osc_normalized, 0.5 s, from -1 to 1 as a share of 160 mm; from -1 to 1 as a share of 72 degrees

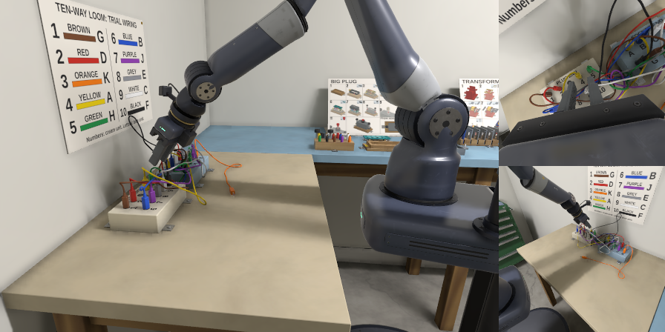R 650 171 130, 59 -1 -81, -4 -100 -1, 24. Base. Camera 193 771 349, 33 -89 -32, -94 -35 -1

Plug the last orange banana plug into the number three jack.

[-0.258, -0.320, 0.293, 0.207, 0.295, -0.215, 0.57, 0.000, 0.000, 0.000]
